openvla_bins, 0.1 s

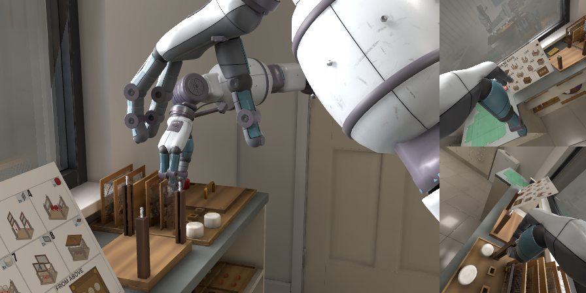R -107 94 1375, -1 98 20, -38 18 -91, 2, tips 21 42 153, 24 76 154, 9 53 89. L -26 -21 678, 0 98 22, 94 7 -32, 119, tips 21 14 152, 30 -130 154, 6 -130 154. Base. Camera 543, 0 -97 -23

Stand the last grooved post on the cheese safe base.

128 126 127 128 128 128 0 128 128 128 128 128 128 128 128 127 128 128 128 128 128 128 255 128 128 128 128 128 128 128 128 128 128 128 128
